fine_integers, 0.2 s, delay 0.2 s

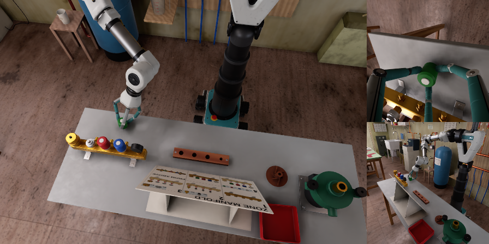R 426 -470 31, 27 -37 -89, 45 86 -22, 33, tips 0 -21 197, 21 12 199, -20 13 199. Base. Camera 825 -108 947, -44 -9 -89, -18 98 -2
42559,-47021,3140,5902,26840,-4390,3325,0,-2103,19732,2102,1229,19886,-1956,1338,19910,0,0,0

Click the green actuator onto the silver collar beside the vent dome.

45014,-48443,8626,4929,26758,-3492,3402,0,1222,18380,-2349,-1327,17570,2640,-1658,17313,5,-9,2
